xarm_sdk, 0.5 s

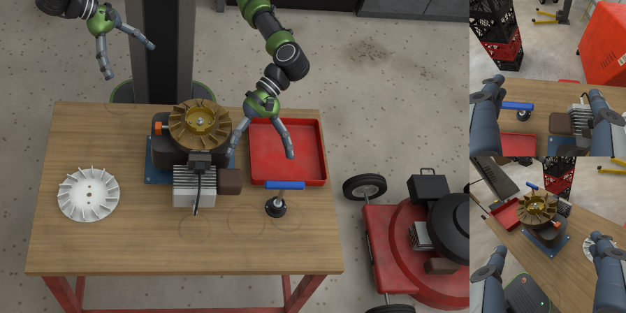R 387 -63 304, 55 57 -61, 72 -69 0, 126, tips 0 -75 146, 12 74 147, -12 74 147. L 660 269 288, 82 0 -57, 0 -100 0, 126, tips 0 75 145, 12 -74 147, -12 -74 147. Base. Camera 1312 69 1319, -52 11 -84, 4 99 10
right.set_servo_cartesian([386.7, -62.7, 303.5, 179.7, -52.1, 46.3])
right.set_gripper_position(850)
right.move_thumb(0.0, -74.9, 145.6)
right.move_index(11.5, 73.6, 146.7)
right.move_middle(-11.5, 73.6, 146.7)
left.set_servo_cartesian([660.3, 268.8, 287.8, 179.9, -55.1, 0.0])
left.set_gripper_position(850)
left.move_thumb(0.0, 75.2, 145.4)
left.move_index(11.5, -74.1, 146.5)
left.move_middle(-11.5, -74.1, 146.5)
base.move(0.0, 0.0, 0.0)

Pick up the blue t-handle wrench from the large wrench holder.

right.set_servo_cartesian([386.5, -62.0, 303.6, 179.7, -52.1, 46.3])
left.set_servo_cartesian([660.2, 269.5, 287.7, 180.0, -55.1, -0.1])
base.move(27.5, 85.9, -0.9)
